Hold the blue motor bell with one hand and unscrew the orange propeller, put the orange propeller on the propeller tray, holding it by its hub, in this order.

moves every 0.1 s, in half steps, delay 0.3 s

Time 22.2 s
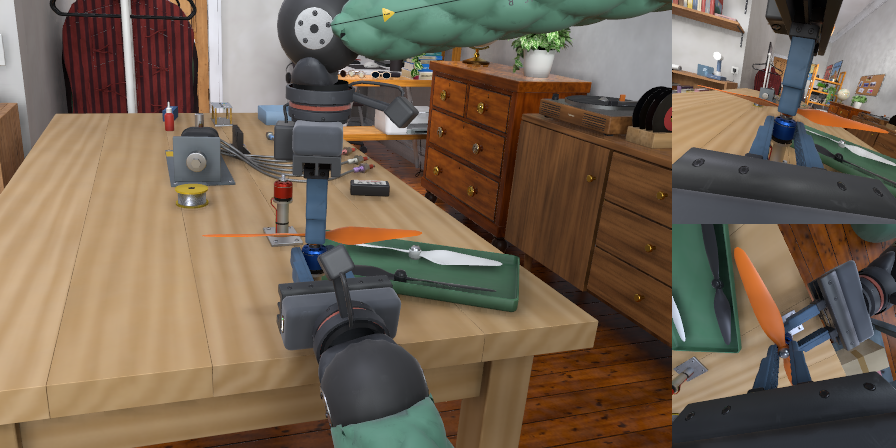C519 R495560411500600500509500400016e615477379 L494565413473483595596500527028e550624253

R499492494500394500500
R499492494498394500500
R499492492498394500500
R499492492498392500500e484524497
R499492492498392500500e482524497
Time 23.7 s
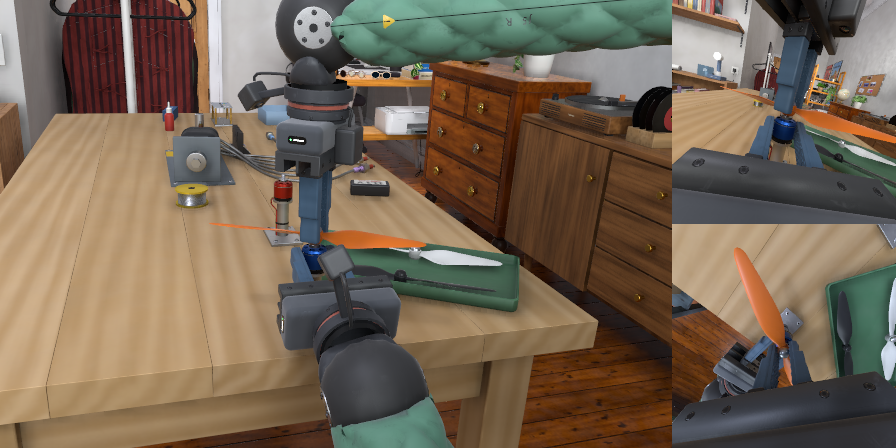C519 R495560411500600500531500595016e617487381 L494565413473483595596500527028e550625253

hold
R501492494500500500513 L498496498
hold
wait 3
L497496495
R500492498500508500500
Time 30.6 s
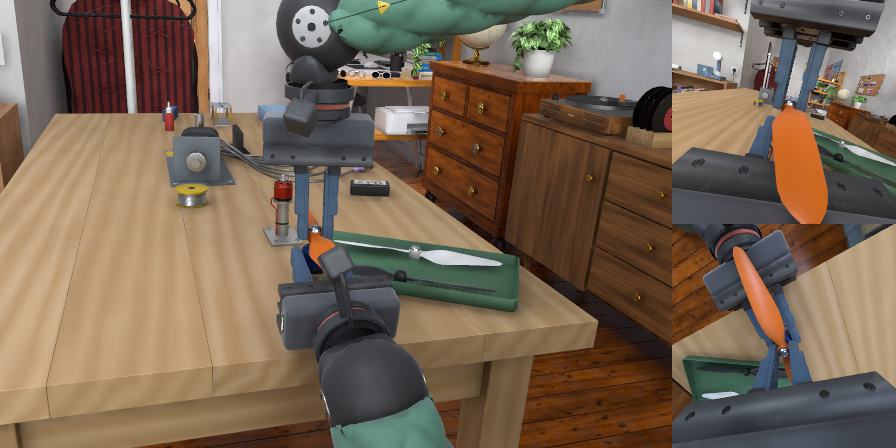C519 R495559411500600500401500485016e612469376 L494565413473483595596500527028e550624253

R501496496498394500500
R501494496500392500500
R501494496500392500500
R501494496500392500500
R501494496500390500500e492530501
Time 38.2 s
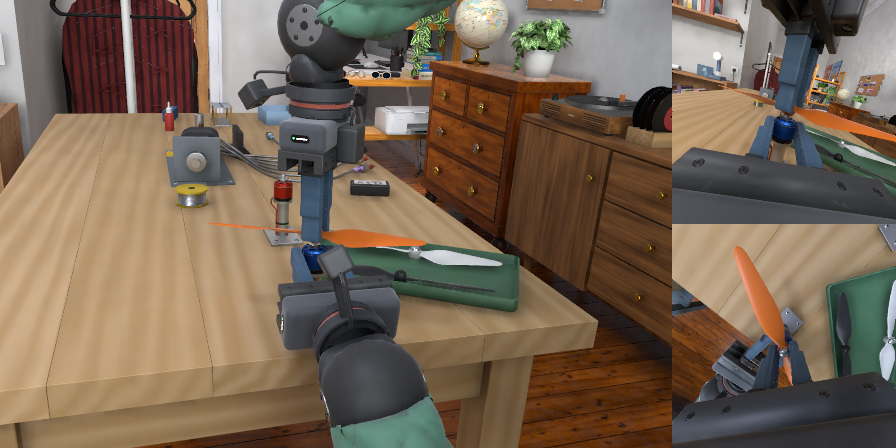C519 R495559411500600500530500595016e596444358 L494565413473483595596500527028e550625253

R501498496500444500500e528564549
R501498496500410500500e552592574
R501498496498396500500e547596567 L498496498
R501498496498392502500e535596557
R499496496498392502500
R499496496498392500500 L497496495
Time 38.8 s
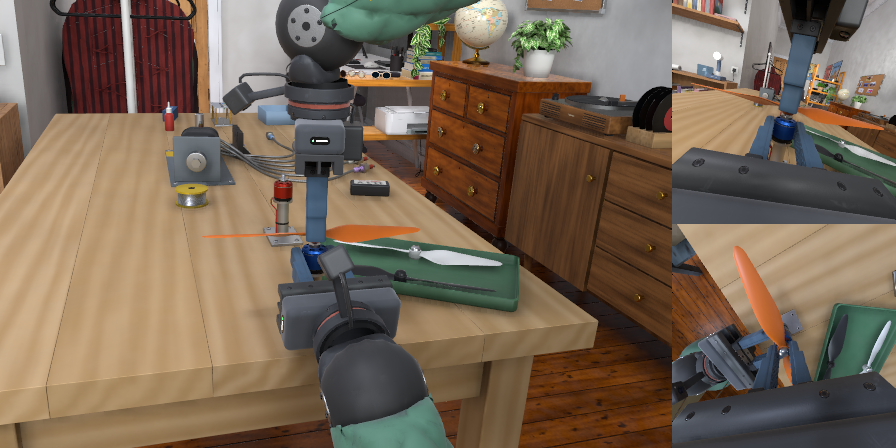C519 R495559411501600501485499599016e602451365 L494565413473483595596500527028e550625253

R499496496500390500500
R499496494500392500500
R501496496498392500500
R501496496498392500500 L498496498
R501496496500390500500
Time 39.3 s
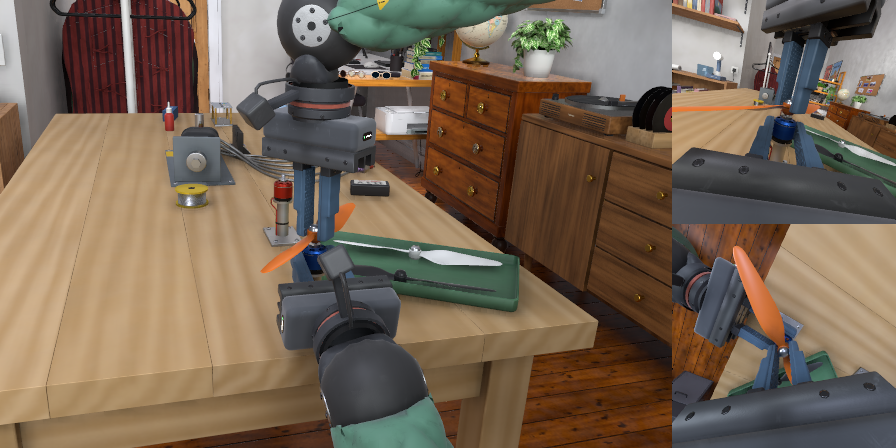C519 R495559411500600501409500542016e610464373 L494565413473483595596500527028e550625253

R501496496500392500500
R501496494498392500500
R501496494498394500500
R501496494500392500500
R501496496500392500500e491534503
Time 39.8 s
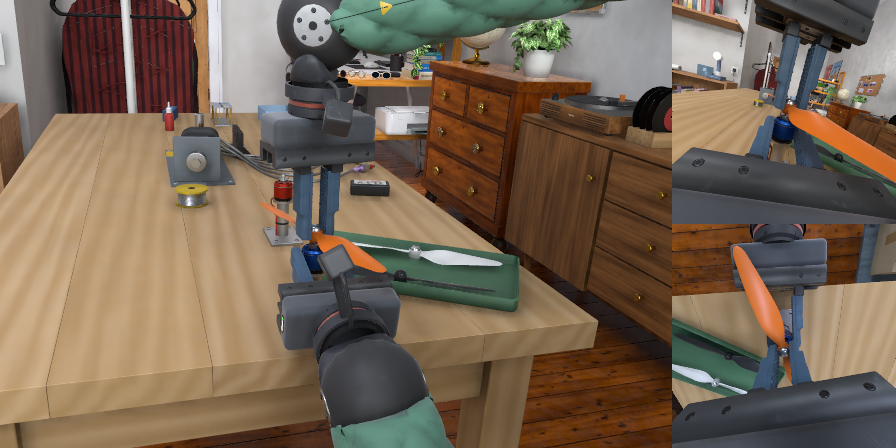C519 R495559411500600501414500448016e613471376 L494565413473483595596500527028e550624253

R501496496498390500500
R503496496500392500500
R503494496500392500500 L497496495
R503494496500390498500
R503494496500394498500e486530500
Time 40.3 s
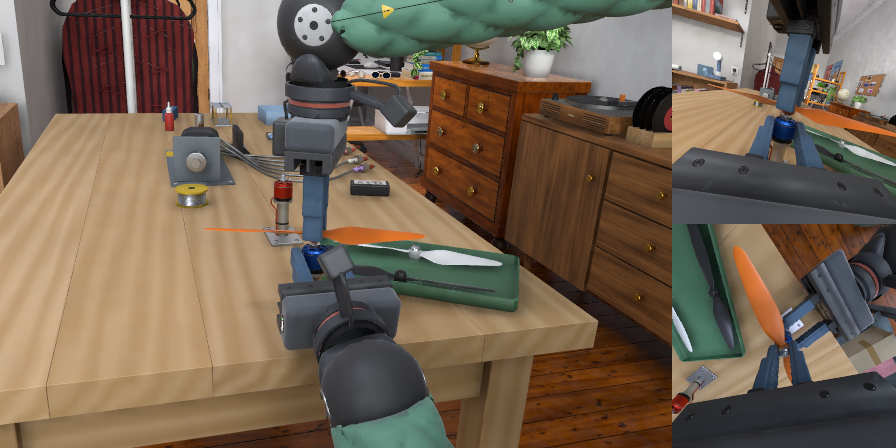C519 R495559411500600500495500400016e615476378 L494565413473483595596500527028e550624253

R503494496500394500500
R503494496498392500500
R503494496500394498500e486526498 L498496498
R503494496500390500500
R501494496500392498500
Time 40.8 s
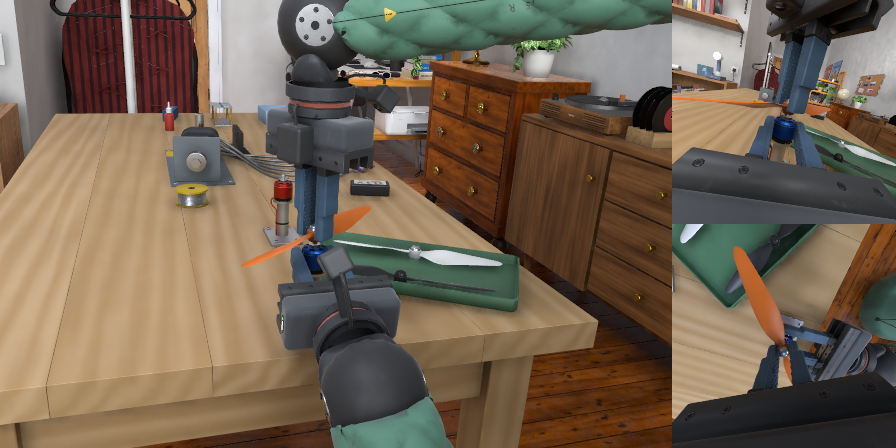C519 R495559411499600500580501440016e617481380 L494565413473483595596500527028e550624253

R501494496500394498500
R501494496498390500500e482522497
R501494496498390500500 L499496496
R501494496500392500500
R501494496500394500500
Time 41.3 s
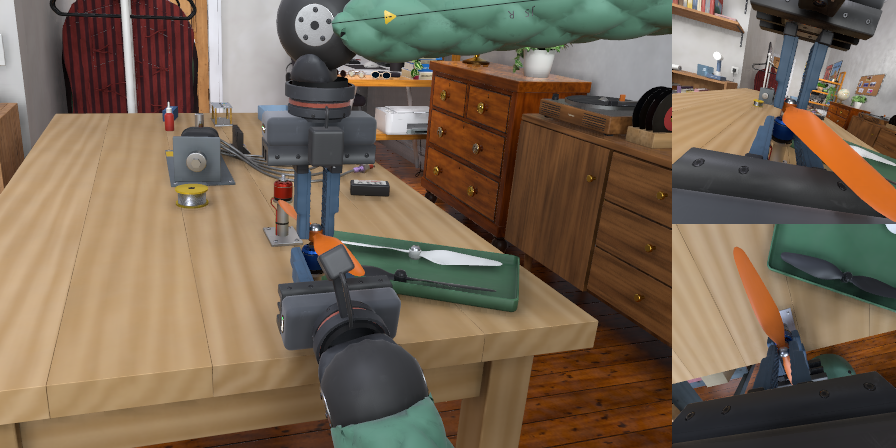C519 R495559411500600500594500534016e617484380 L494565413473483595596500527028e550625253

R501494496500408500500
R501494496500446500500
hold
hold
R501494496500500500513
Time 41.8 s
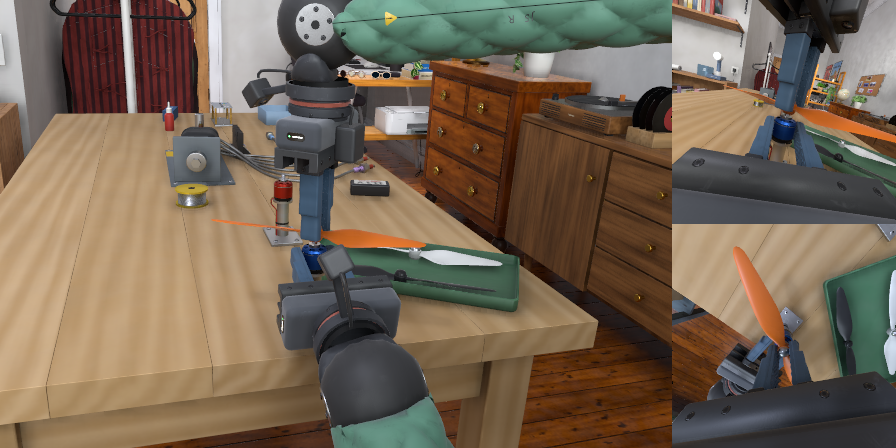C519 R495559411500600500533500594016e618487381 L494565413473483595596500527028e550624253

hold
hold
hold
R500496498500502500500
R500490498500510500500
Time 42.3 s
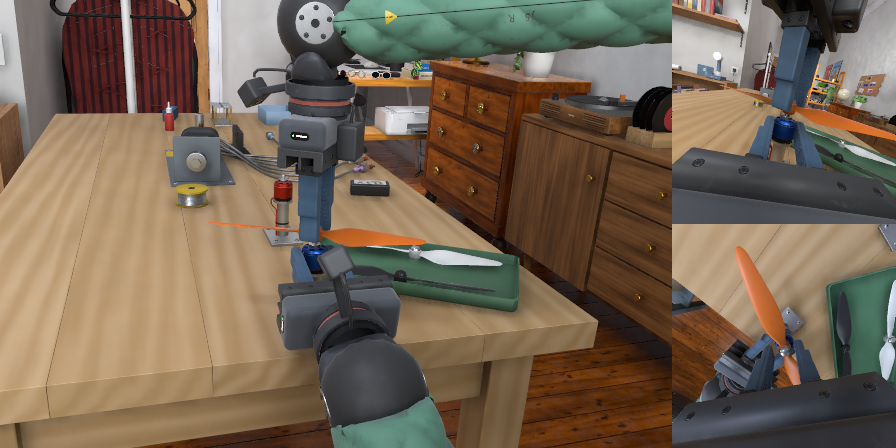C519 R495558411500600500530500595029e618487381 L494565413473483595596500527028e550624253

R500480498500524500500
R500482498500554500500
R500490498500588500500e483496493
R500496498500608500500
R500494498500610500500
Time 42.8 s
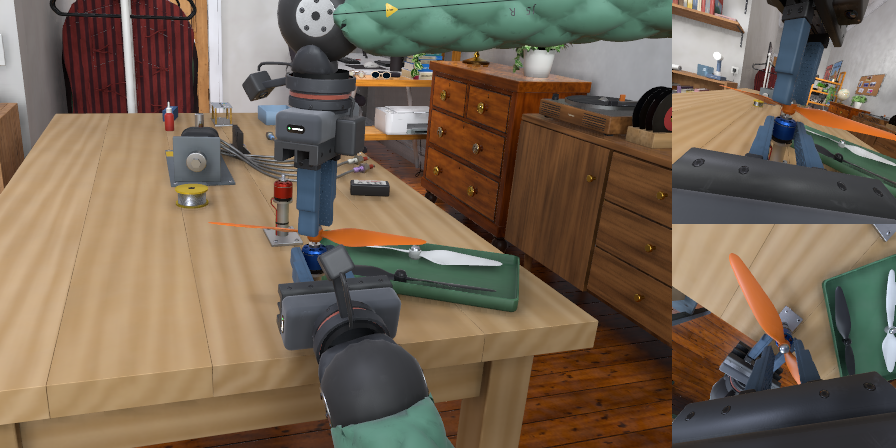C519 R495556411500600500542500591029e618486381 L494565413473483595596500527028e550624253

R500498498500610500500
R500498498500610500500
R500496498500612500500
R500494498500612500500e481496493
R501496496500612500500
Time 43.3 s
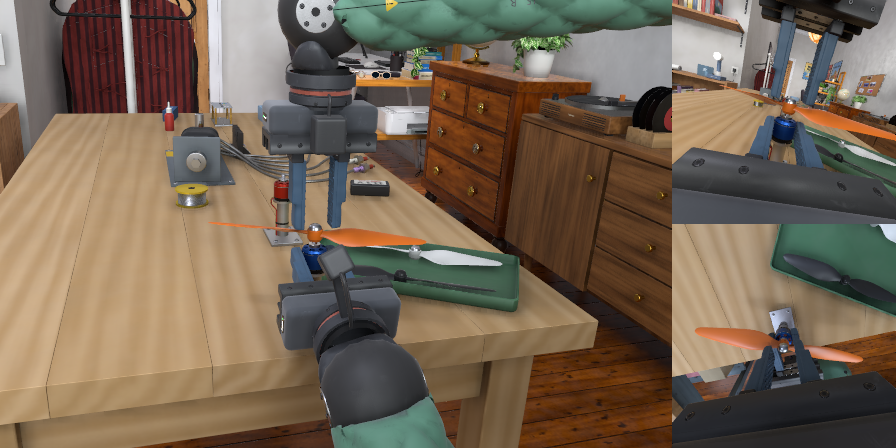C519 R495556411500600500599500517029e617483380 L494565413473483595596500527028e550625253

R501496496500612500500
R500498498500612500500
R500496498500610500500e479496492
R500496498500610500500
R501494496500610500500
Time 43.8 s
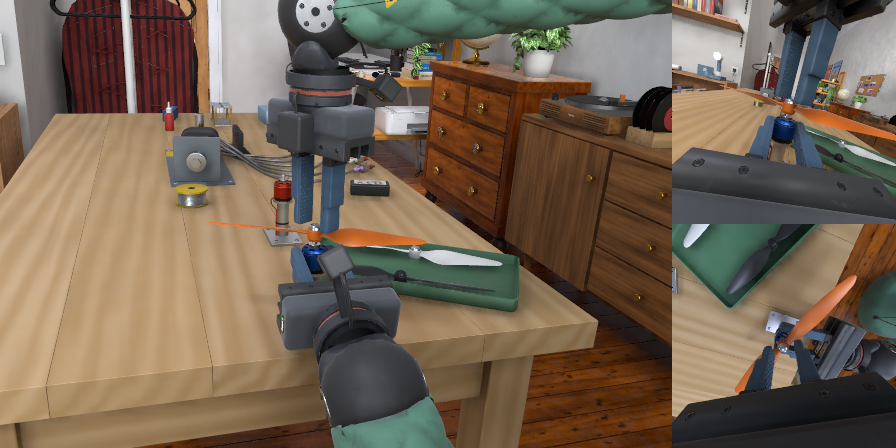C519 R495556411500600500567500425029e617479379 L494565413473483595596500527028e550624253

R499498496500610500500
R498496498500612500500
R500496498500612500500e477492490
R500496498500612500500
R501496496500610500500
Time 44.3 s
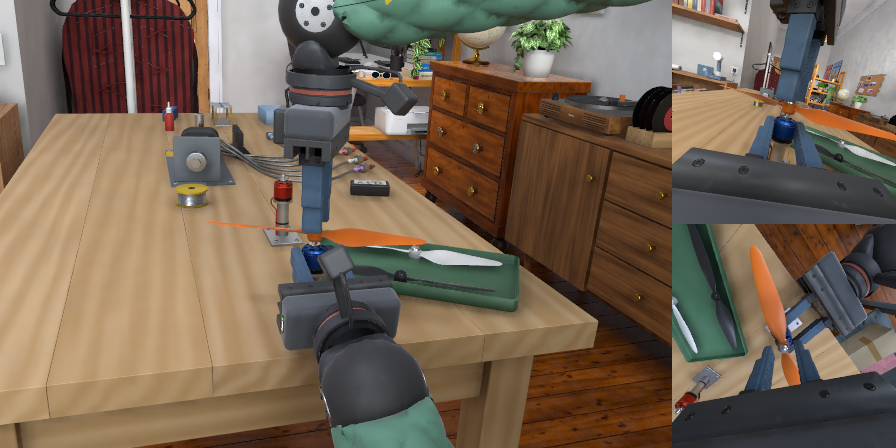C519 R495556411500600500472499404029e616475378 L494565413473483595596500527028e550624253

R502496498500610498500
R500496498500612498500
R500498498500610500500e476494488
R501496496500610500500
R501494496500612500500
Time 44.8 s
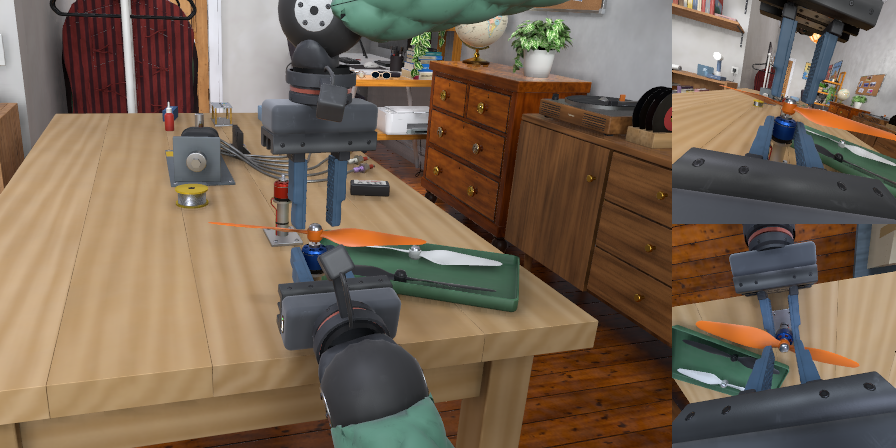C519 R495556411500600500404500474029e614469376 L494565413473483595596500527028e550624253

R501498496500610500500
R500496500500610500500
R500496498500612500500
R500496498500612498500e467490480
R501496496500590498500
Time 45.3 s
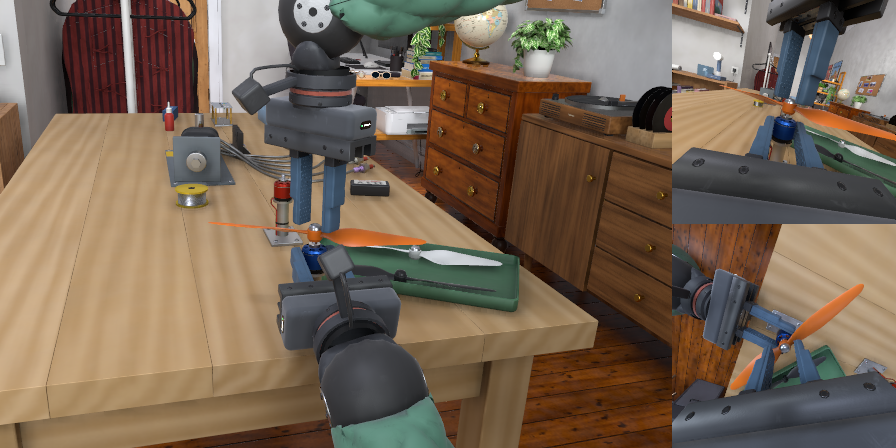C519 R495556411500600500426500567029e611463373 L494565413473483595596500527028e550624253

R500496498500564500500
R502498498500554500500
R501496496500548500500e472500485
R499502494500544500500e446470458
R499512496500534500500e427462441
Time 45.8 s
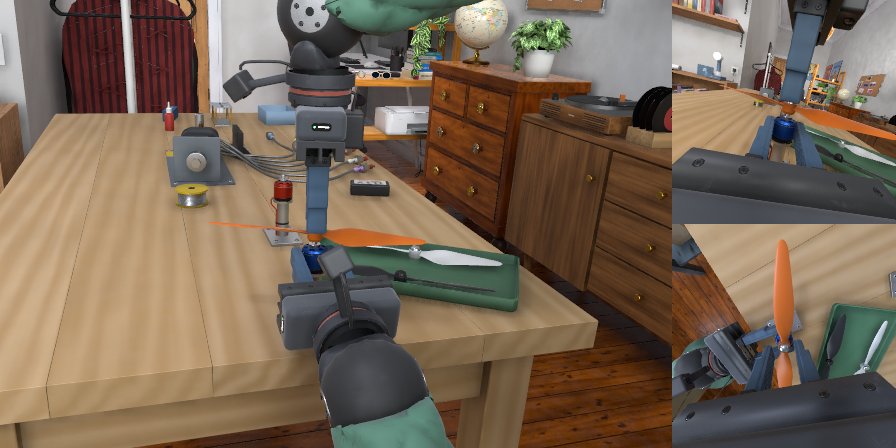C519 R495556411500600500499500600029e607456369 L494565413473483595596500527028e550624253

R498512498502524500500e430476448 L497496495
R500508500e459506477
hold
R504498499500500500500 L498496498
hold
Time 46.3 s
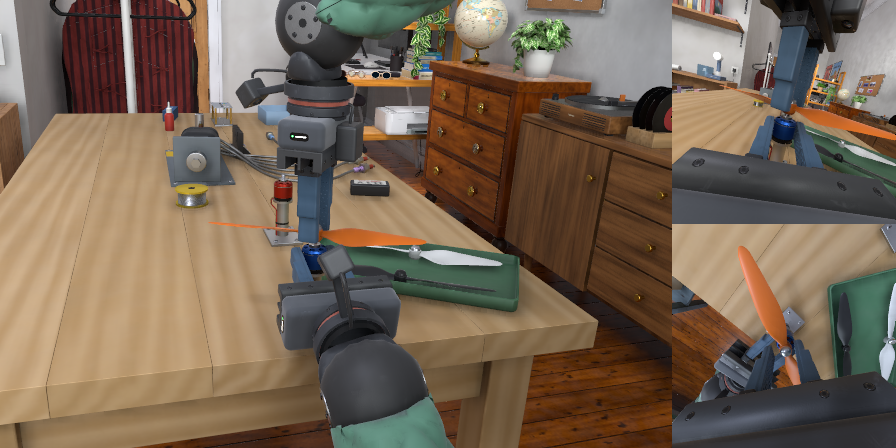C519 R495559411500600500530500595029e597445359 L494565413473483595596500527028e550625253

R500496498500500500471
hold
hold
hold
R501498496500484500500
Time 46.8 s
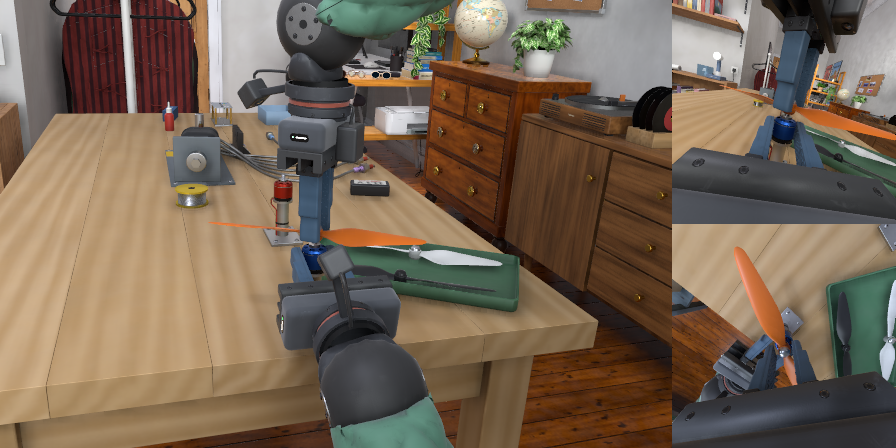C519 R495559411500600500530500595016e595444357 L494565413473483595596500527028e550625253

R501498494500444500500e528560547
R501498496500408500500e552592574
R503498496498394500500e551596568 L498496498
R501498496498394502500e537594555
R501498496498392502500
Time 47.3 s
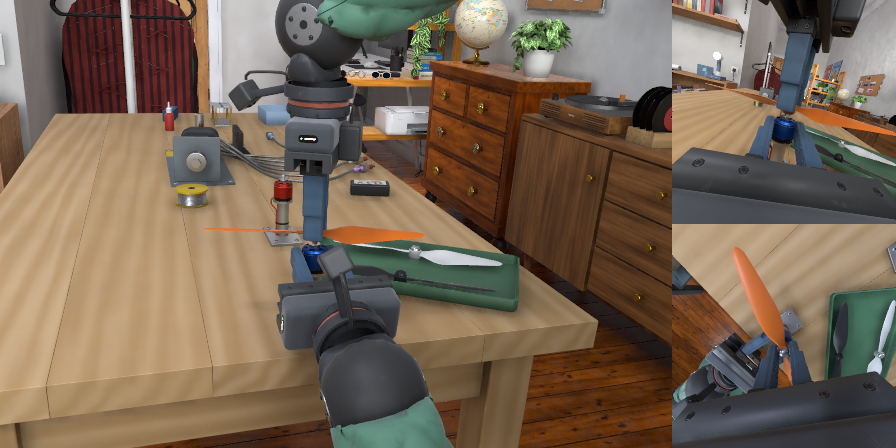C519 R495559411501600501504499600016e598447361 L494565413473483595596500527028e550624253

R501496496498392500500 L497496495
R501496496500390500500
R501496496500392500500
R501496496498394500500
R501496496498392500500
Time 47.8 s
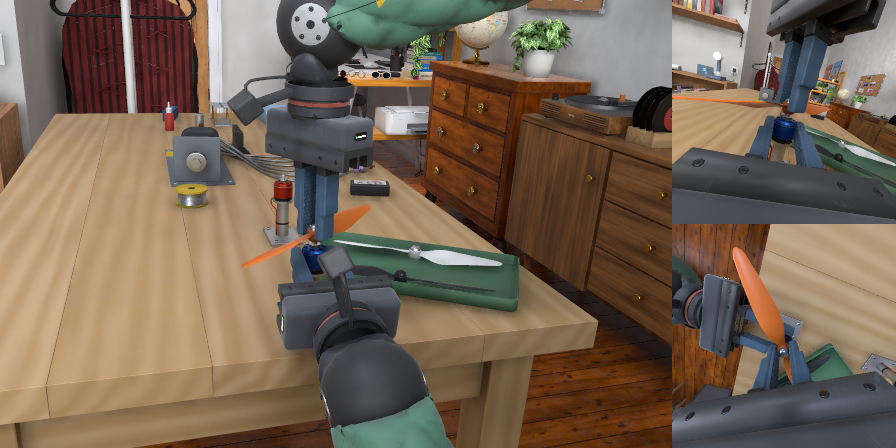C519 R495559411500600501419500559016e610462373 L494565413473483595596500527028e550624253

R501496496500390500500 L498496498
R501496496500392500500
R501496496500392500500
R501496496500392500500
R501496496500392500500e493534503
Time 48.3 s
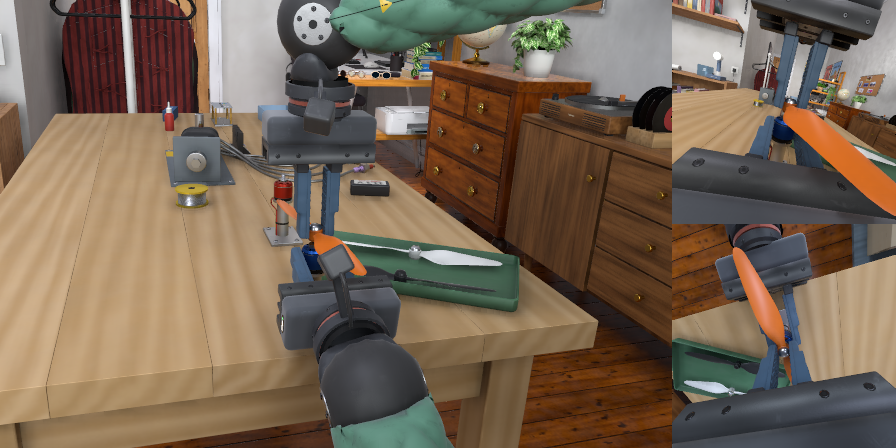C519 R495559411500600500406500466016e613469376 L494565413473483595596500527028e550624253

R501496496500390500500
R501496496500390500500
R501496496500392500500
R501496496500392500500
R501496496500388500500e488528500
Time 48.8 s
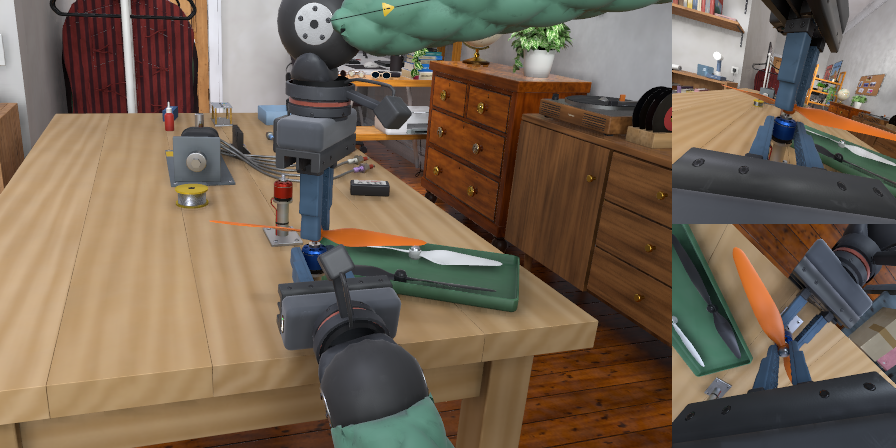C519 R495559411500600500476500403016e615475378 L494565413473483595596500527028e550624253

R501494496500390500500
R501494496500390500500
R501494496500392500500
R501494496500390500500
R501494496500390500500
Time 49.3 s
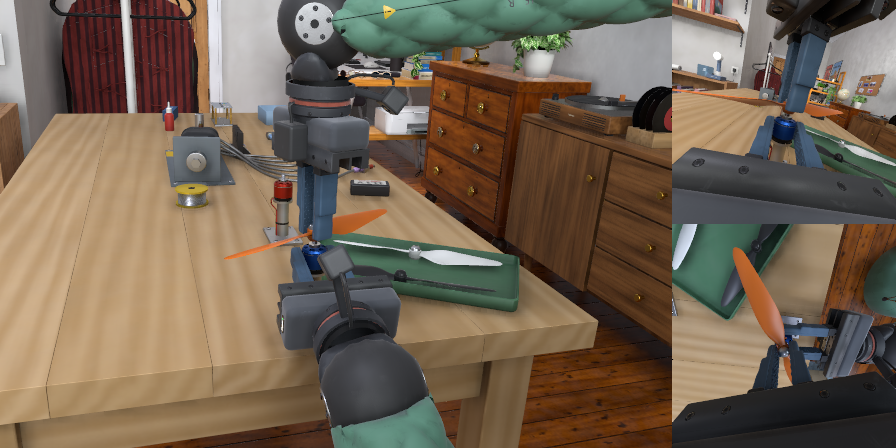C519 R495559411500600500567500426016e616479379 L494565413473483595596500527028e550624253

R501494496500392500500
R501494496500392500500e486524498
R501494496500392500500
R501494496500390500500
R501494496500390500500
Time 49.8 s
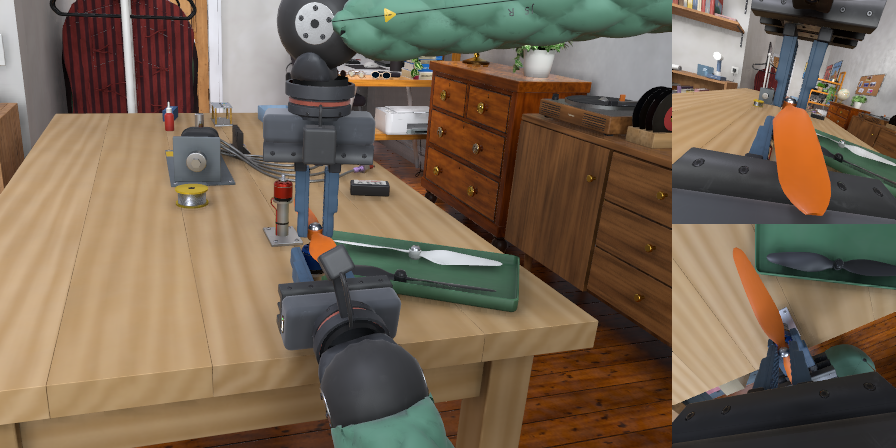C519 R495559411500600500600500505016e617484380 L494565413473483595596500527028e550624253

R501494496500392500500
R501494496500410500500e487514496
R501494496500448500500
hold
hold
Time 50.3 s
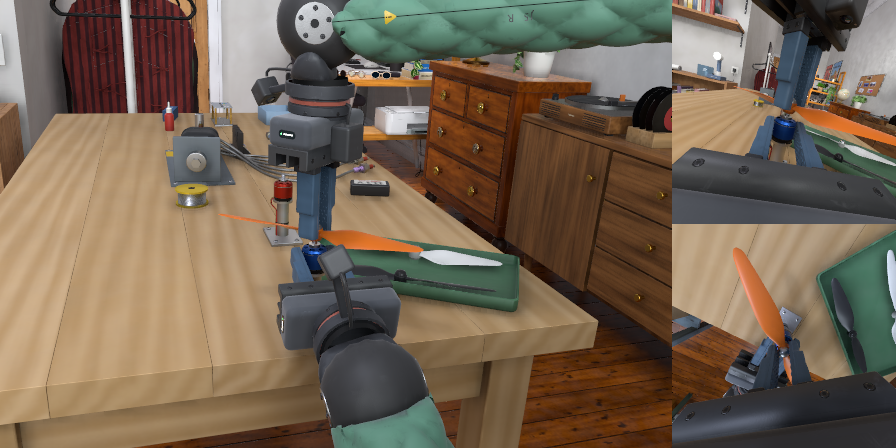C519 R495559411500600500544500590016e617487381 L494565413473483595596500527028e550625253

R501494496500500500513
hold
hold
hold
hold
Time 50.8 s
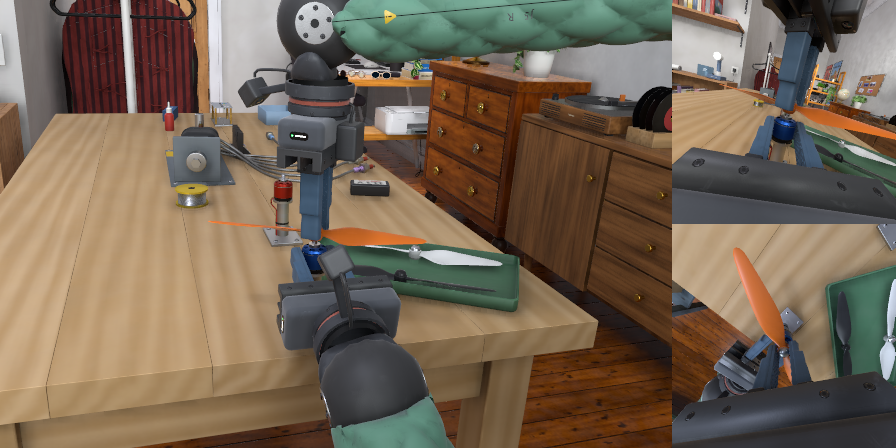C519 R495559411500600500531500595024e617486381 L494565413473483595596500527028e550624253

R500490498500508500500
R502480498500522500500
R502480498500554500500
R500488498500588500500
R498496498500606500500
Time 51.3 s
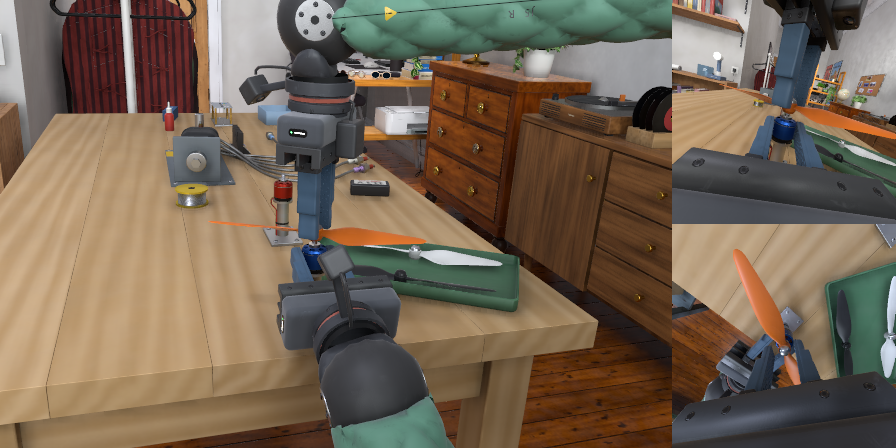C519 R495557411500600500535500594029e617486381 L494565413473483595596500527028e550624253

R500498498500610500500
R500498498500612500500
R500498498500610500500e481498493
R501496496500612500500
R500494498500612500500
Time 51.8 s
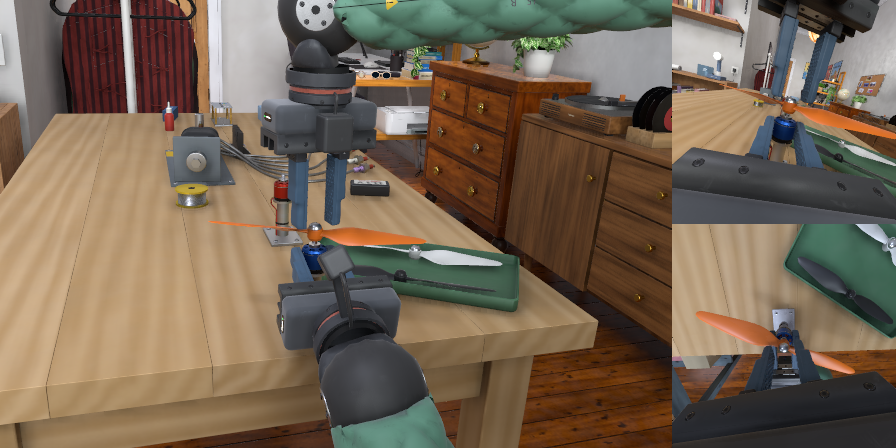C519 R495556411500600500593500537029e617484380 L494565413473483595596500527028e550624253

R500496498500612500500
R500498498500610500500e481498493
R501498496500610500500
R500496498500610500500
R500496498500612500500
